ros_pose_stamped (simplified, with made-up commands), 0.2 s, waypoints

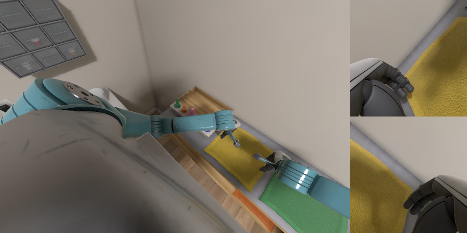R 482 -148 28, 0 0 -100, 99 -15 0, 50, tips 15 14 124, 21 79 125, 4 79 125. L 492 59 33, 0 0 -100, -99 16 0, 50, tips 15 -14 125, 21 -79 125, 4 -80 125. Base. Camera 101 51 582, 41 41 -82, 71 -71 0
right_pose: {position: {x: 0.4823, y: -0.1483, z: 0.0283}, orientation: {x: 0.757, y: 0.653, z: -0.001, w: 0.000}}
right_gripper: {position: 0.0499}
right_thumb: {thumb_x: 0.0151, thumb_y: 0.0143, thumb_z: 0.1242}
right_index: {index_x: 0.0211, index_y: 0.0793, index_z: 0.1254}
right_middle: {middle_x: 0.0042, middle_y: 0.0792, middle_z: 0.1254}
left_pose: {position: {x: 0.4920, y: 0.0593, z: 0.0326}, orientation: {x: -0.649, y: 0.761, z: 0.001, w: 0.001}}
left_gripper: {position: 0.0505}
left_thumb: {thumb_x: 0.0154, thumb_y: -0.0138, thumb_z: 0.1245}
left_index: {index_x: 0.0212, index_y: -0.0791, index_z: 0.1251}
left_middle: {middle_x: 0.0041, middle_y: -0.0795, middle_z: 0.1252}
base: {forward: 0.0000, left: 0.0000, turn_left: 0.000}

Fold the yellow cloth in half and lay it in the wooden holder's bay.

right_pose: {position: {x: 0.4823, y: -0.1483, z: 0.0273}, orientation: {x: 0.757, y: 0.653, z: -0.001, w: 0.000}}
right_gripper: {position: 0.0498}
right_thumb: {thumb_x: 0.0152, thumb_y: 0.0141, thumb_z: 0.1239}
right_index: {index_x: 0.0210, index_y: 0.0789, index_z: 0.1251}
right_middle: {middle_x: 0.0042, middle_y: 0.0790, middle_z: 0.1254}
left_pose: {position: {x: 0.4917, y: 0.0601, z: 0.0286}, orientation: {x: -0.648, y: 0.762, z: 0.000, w: 0.000}}
left_gripper: {position: 0.0503}
left_thumb: {thumb_x: 0.0155, thumb_y: -0.0139, thumb_z: 0.1245}
left_index: {index_x: 0.0211, index_y: -0.0791, index_z: 0.1251}
left_middle: {middle_x: 0.0041, middle_y: -0.0790, middle_z: 0.1256}
base: {forward: 0.0001, left: -0.0002, turn_left: 0.000}
